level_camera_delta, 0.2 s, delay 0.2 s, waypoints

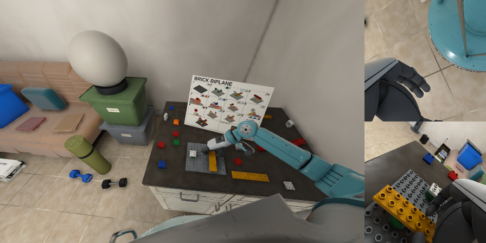R 149 561 293, -3 100 -6, -99 -3 10, 20, tips 17 22 107, 17 69 108, 6 45 63. L -245 943 -251, 11 72 -68, 21 -69 -70, 52, tips 15 -13 124, 21 -80 125, 4 -80 125. Base. Head -14 47. Camera 1500, 0 73 68, 100 0 0

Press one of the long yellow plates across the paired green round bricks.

R519496497502500519507t499495500i499506500m500499509 L500500500501499500500t500500500i500500500m500500501 B499500500
